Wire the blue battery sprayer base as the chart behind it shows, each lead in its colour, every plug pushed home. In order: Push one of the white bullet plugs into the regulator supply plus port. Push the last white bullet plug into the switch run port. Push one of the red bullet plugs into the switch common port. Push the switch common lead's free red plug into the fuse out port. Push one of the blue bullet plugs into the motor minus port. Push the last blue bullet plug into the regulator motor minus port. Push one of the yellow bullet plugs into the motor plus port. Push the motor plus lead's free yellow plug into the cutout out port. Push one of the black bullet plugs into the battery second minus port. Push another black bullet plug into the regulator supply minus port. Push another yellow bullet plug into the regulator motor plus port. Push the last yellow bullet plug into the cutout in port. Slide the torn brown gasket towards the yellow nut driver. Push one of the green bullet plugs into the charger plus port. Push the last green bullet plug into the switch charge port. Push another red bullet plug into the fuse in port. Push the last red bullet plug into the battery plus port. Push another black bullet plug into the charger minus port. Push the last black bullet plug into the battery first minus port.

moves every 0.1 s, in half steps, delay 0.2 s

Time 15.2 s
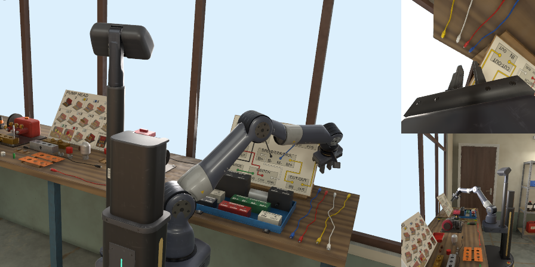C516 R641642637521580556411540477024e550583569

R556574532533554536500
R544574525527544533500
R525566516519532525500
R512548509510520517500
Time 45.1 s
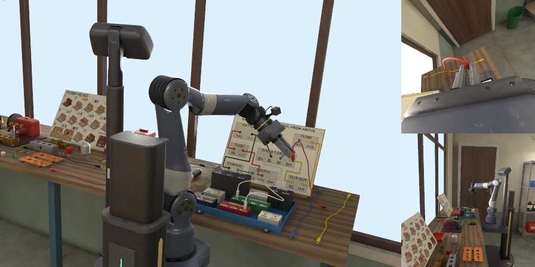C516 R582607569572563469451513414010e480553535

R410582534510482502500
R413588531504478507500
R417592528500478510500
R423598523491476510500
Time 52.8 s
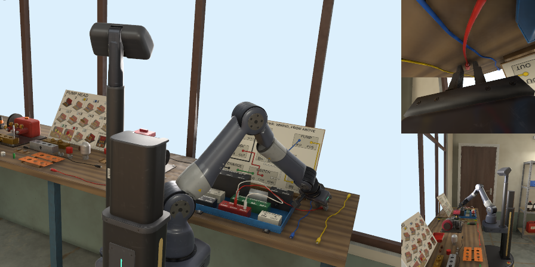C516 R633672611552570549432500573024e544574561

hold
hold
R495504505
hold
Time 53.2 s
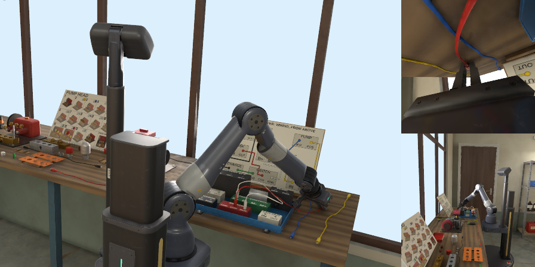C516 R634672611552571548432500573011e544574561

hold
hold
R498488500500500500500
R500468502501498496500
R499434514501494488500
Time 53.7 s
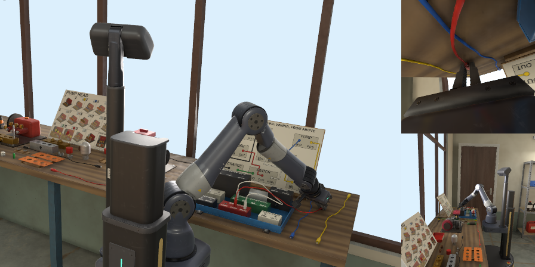C516 R633672611552571548432500573010e544574561

R491412531498486483500
R468406548489474477500
R447410559480464473500
R427422559471458473500
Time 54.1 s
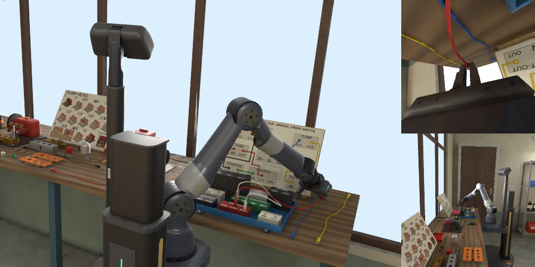C516 R632660614554567551428506569010e538570561

R414434552467456474500
R402444541465454473500
R394448532464452471500
R391458519462454470500
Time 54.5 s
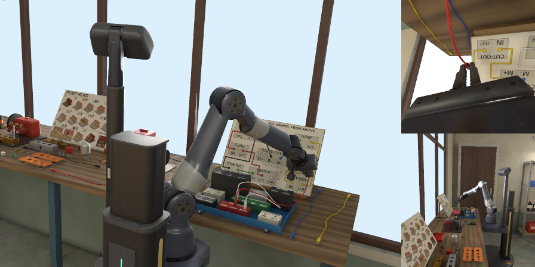C516 R618642627552566554415534541010e523562560

R387464508458454468500
R390468495458454468500
R391474484458454468500
R392482477457454463500
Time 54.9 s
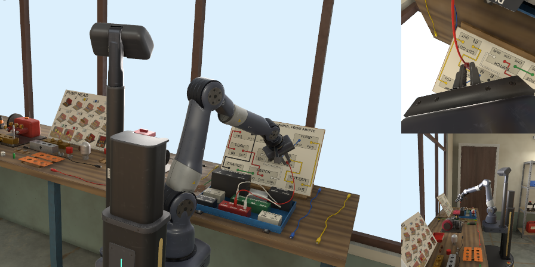C516 R593633631550570552420560496010e504555554

R396486469456454461500
R400494462452452458500
R405502459453452456500
R409510458453448454500
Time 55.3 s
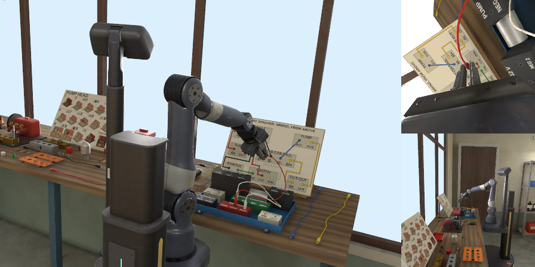C516 R567628625554571546455570445010e485553537

R415518459453448454500
R418532464453446454500
R421544471453444456500
R424562476453444462500
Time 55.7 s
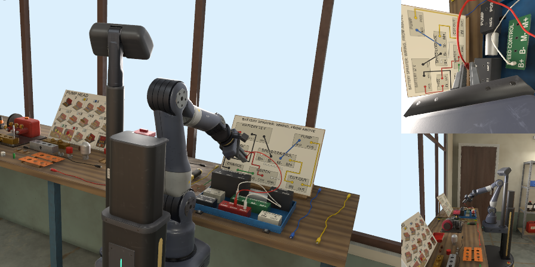C516 R549630617560567543499555417010e479555524

R428574483456448469500
R443578489459460482500
R464574496468476495500
R484556500477490501500
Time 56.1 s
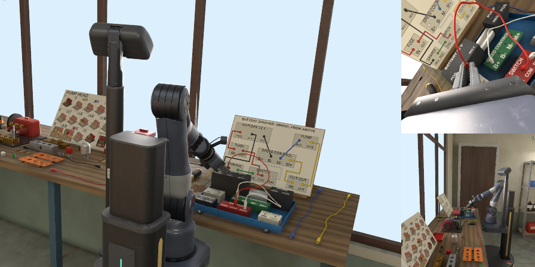C516 R532643611561563547548517414010e483556517

R496536501485498503500
R500518500
hold
hold
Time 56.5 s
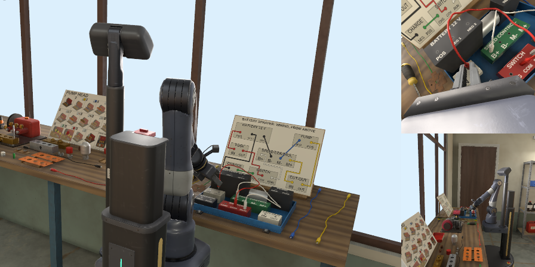C516 R527655611558571541557500418010e487554529

hold
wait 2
R503498503
hold
hold
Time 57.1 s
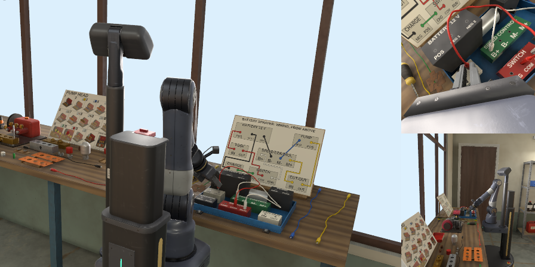C516 R527656611558571541557500418010e487554529

hold
R502508499
R505514497
R503516497
R500516498
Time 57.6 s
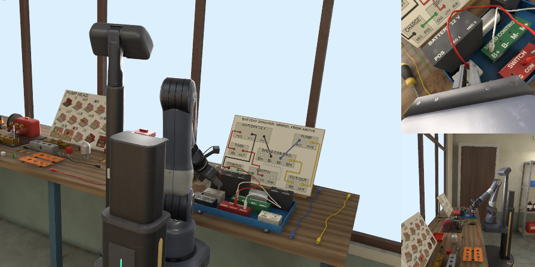C516 R527656611558571541557500418010e487553530

R500518500
R502520500
R502522500
R502522500
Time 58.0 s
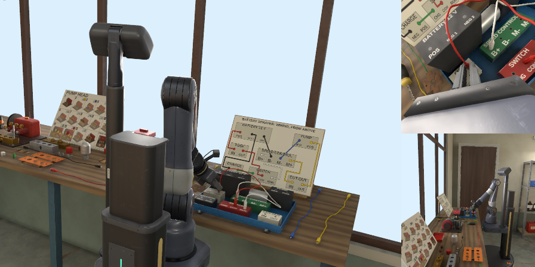C516 R528659611558571541557500418010e487553534

R502518500
R502516500
R502510500
R502504500
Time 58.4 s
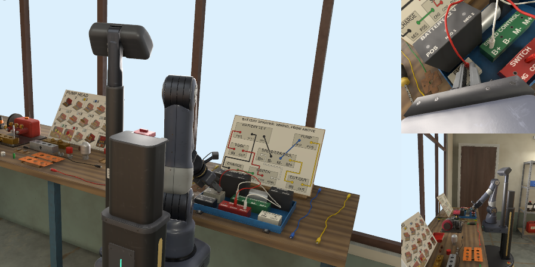C516 R528661611559569542557500418010e488553537

hold
hold
R502500500500500500500
hold
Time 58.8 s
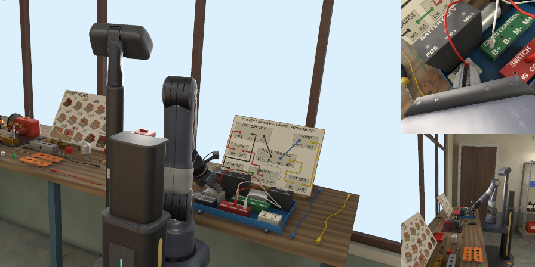C516 R528661611558570541557500418010e487553536

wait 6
R500500500500500500514
hold
hold
hold
hold
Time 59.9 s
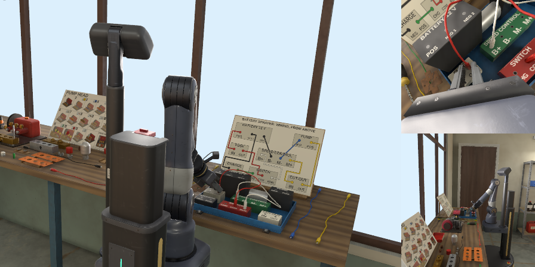C516 R528661611558570541557500418022e487553536

R497492497502498500500
R491480494506494499500
R490454491510490492500
R496424493510488482500
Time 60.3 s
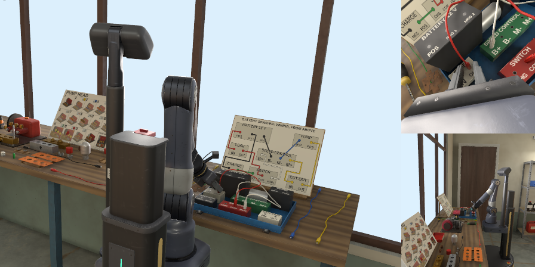C516 R527660610558570542558501419024e487553534

R521414497499492477500
R556418499484502474500
R582430493471512477500
R597448482459520480500
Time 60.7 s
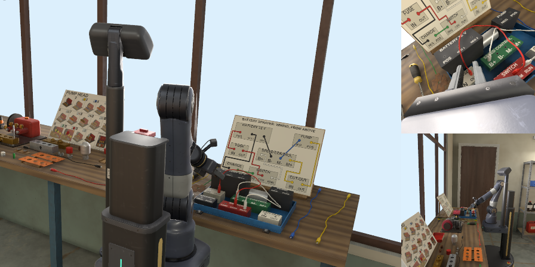C516 R529644609564561548563494423024e486556516

R601464470454524487500
R602474460452524495500
R603484448448524502500
R600494441448524510500
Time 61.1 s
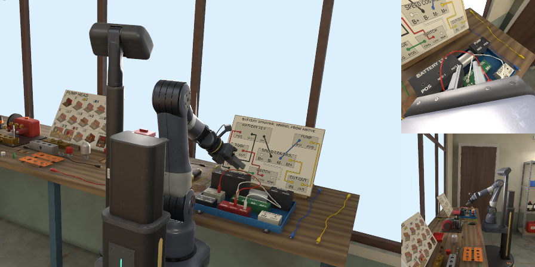C516 R550633605576562519550463421024e482555523

R596502434450522519500
R587508428453520526500
R582516421455518533500
R575522417458516539500
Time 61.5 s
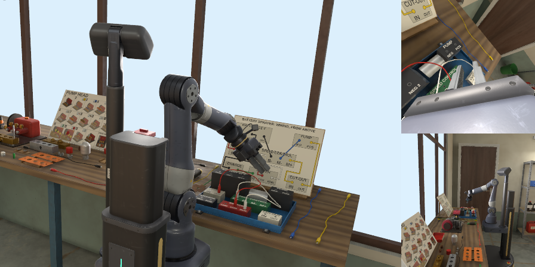C516 R571632592569570481543440433024e487553539

R568532413462512549500
R557540415469508554500
R544548416476504560500
R529558419482500566500
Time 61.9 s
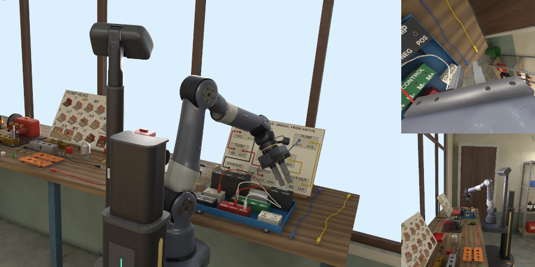C516 R587637574540578453558438447024e501554553

R515568426488496569500
R502578433496494571500
R490578448499494564500
R484572465501494549500
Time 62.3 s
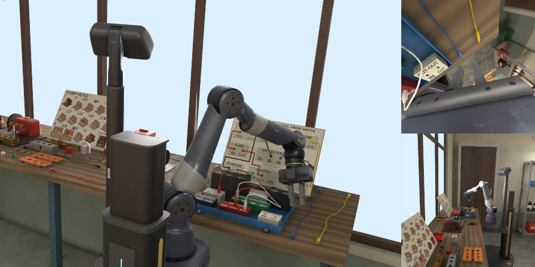C516 R592651557499582443583469453024e523561559

R484558482500496533500
R490538491498498518500
R495520497
R498508500500500502500
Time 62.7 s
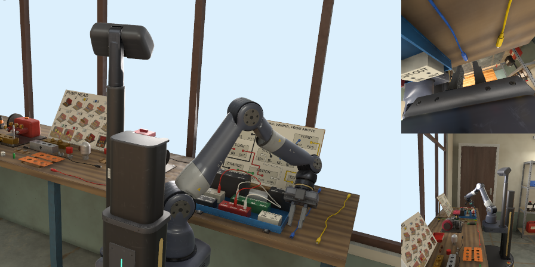C516 R589666550472577442590499456024e541572560

R498500500
hold
hold
hold
hold
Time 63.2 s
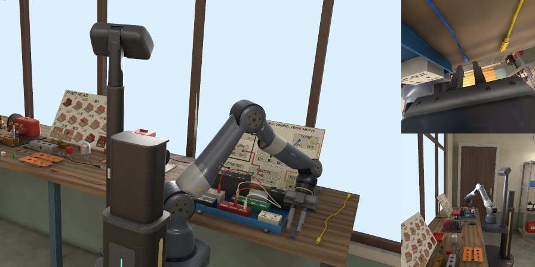C516 R589667550472577442590500456024e542573561

hold
R498500500
hold
R498498500
hold
R498502500
R498512500500502500500
R498518500
R498516500
R498512500
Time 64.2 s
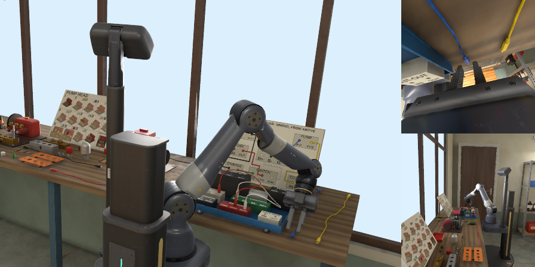C516 R589668550471577442590500456024e542573561

R500508500
R500508500
R500506500
R498504500
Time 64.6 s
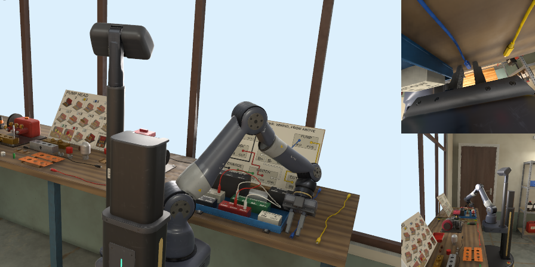C516 R589671550471576442589500455024e544574561

R498502500500500500475
hold
hold
hold
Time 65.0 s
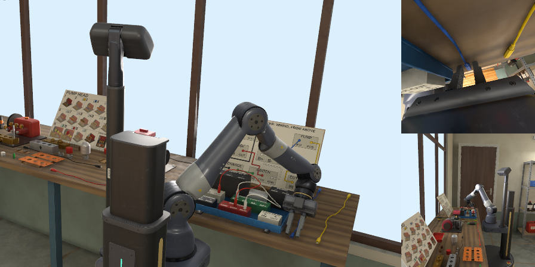C516 R589672550471576442590500455022e544575562

hold
hold
R507490497503502495500
R519474498507504489500
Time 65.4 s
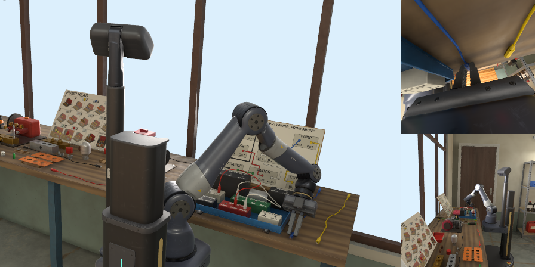C516 R589672550471576442590500455010e544575562

R542452497514506483500
R562436498522508474500
R577424498526508467500
R584420499529506466500
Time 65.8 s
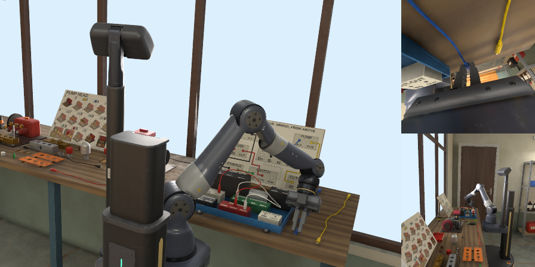C516 R594666550476582448588496453010e542572559

R588416500531502466500
R588414502529500464500
R583414503529500464500
R581412505529496464500
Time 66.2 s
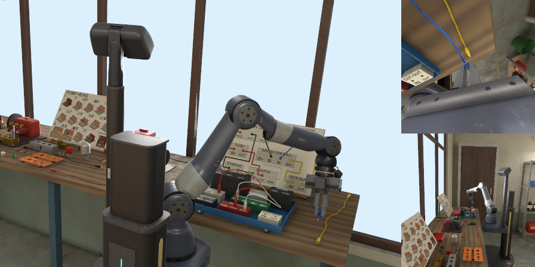C516 R612649550496595468584486447010e537567552

R579408506529492464500
R573406511529490464500
R566402516530488462500
R557400522532486460500
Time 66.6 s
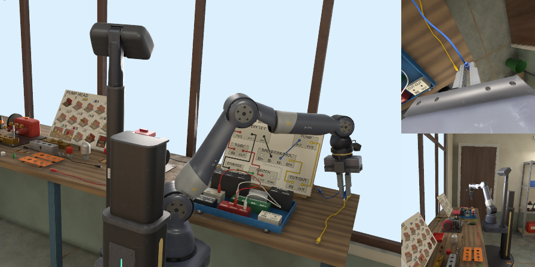C516 R630630551522597490580476445010e534565547

R545396529534482459500
R528398537535480457500
R498410553538480460500
R464432565539480466500
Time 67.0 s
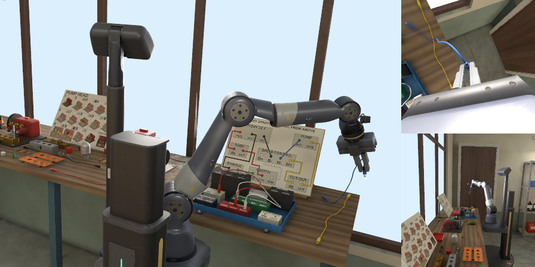C516 R643608556549586517578466447010e531563543

R436466571537482474500
R415498572532486485500
R408526569528490496500
R409544565522492501500
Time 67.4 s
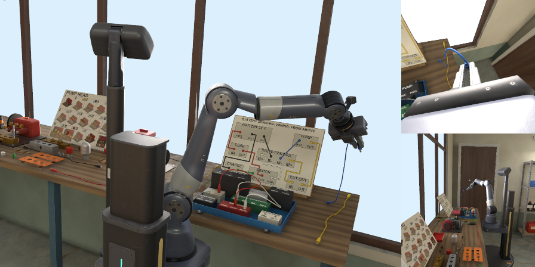C516 R637593569564561546576461447010e516557542

R412558561517492506500
R413564556512492511500
R415572554509492512500
R420576551507492514500
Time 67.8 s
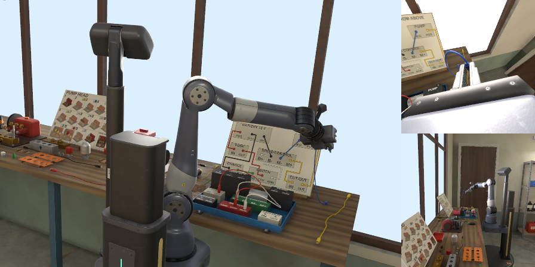C516 R617602584561552560578470446010e500553543

R423582550507492516500
R427584549504492517500
R433590548501490521500
R440592545499490522500
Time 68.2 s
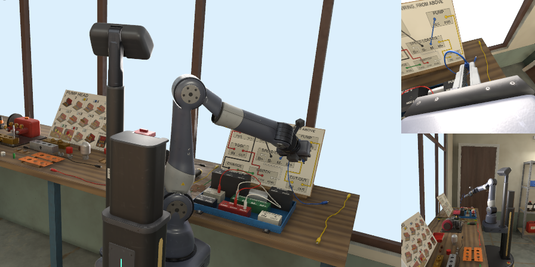C516 R599619595552553566584482449010e493553543

R454582538497490520500
R466570531496490518500
R479550520495494513500
R489532510498496508500
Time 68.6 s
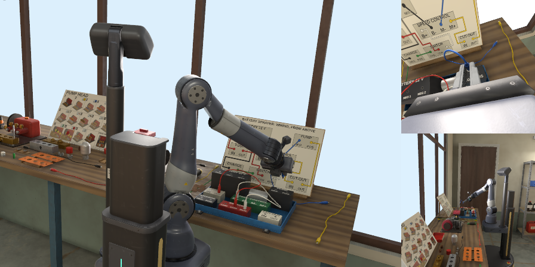C516 R586638605539561569589495455010e498553545

R497516503499498504500
R500504500
hold
hold
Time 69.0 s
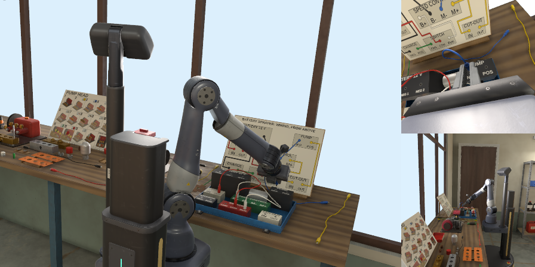C516 R583646608532565569591500458010e503554547

R500508500
R498518501
R498520501
R500516500
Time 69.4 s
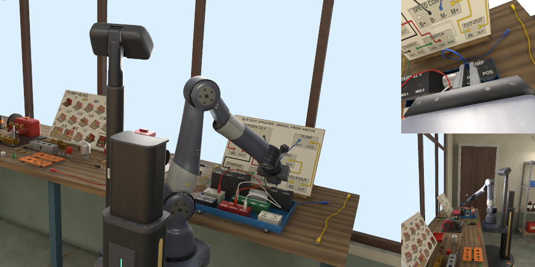C516 R583647608532565569591500458010e504554547

R500516500
R500520500
R500524500
R500526500
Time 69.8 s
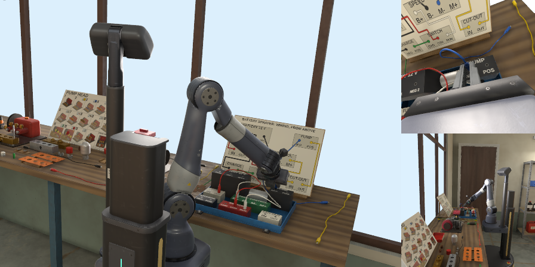C516 R583650608532564569591500458010e506555548

hold
hold
R500512500
R500506500
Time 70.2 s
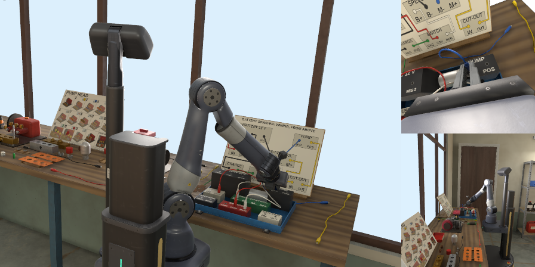C516 R583652608533563570591500458010e508555548

R500504500
hold
hold
R500500500500500500500
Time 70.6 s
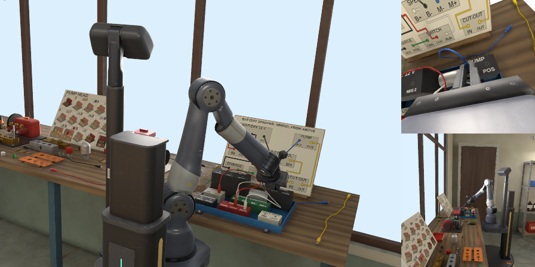C516 R583652608533564570591500458010e507555548

hold
hold
hold
R500500500500500500515
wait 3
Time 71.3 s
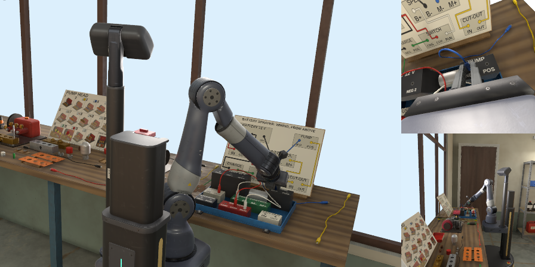C516 R583652608533564570591500458018e507555548

R499496496
R495486486499502496500
R494470480495498486500
R503454478484486474500
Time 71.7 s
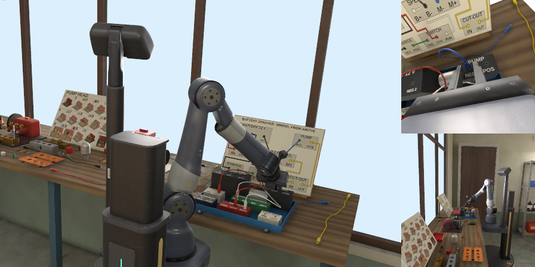C516 R583651607533564569591499458025e507555548

R520450484470474460500
R542464504460464453500
R559480522453458454500
R569494531451456456500
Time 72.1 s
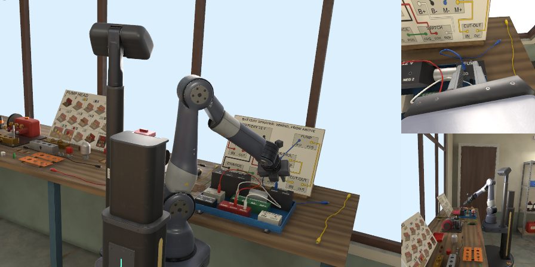C516 R585642604539566564592472473025e498553545

R571502531450456457500
R572508533450456459500
R574512534450458459500
R575518532448458457500
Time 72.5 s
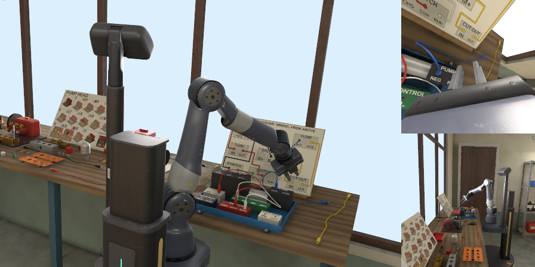C516 R600641610543574551578441520025e507555550

R573522530448458459500
R573526530448458459500
R570530527448460461500
R567534522445460462500
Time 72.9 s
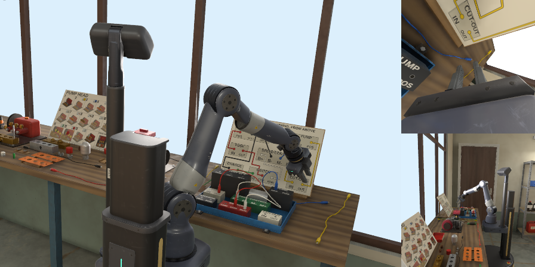C516 R617645618552577537544439566025e520560559

R563540519445458464500
R558546514444458466500
R548552505447460471500
R533556500454466479500
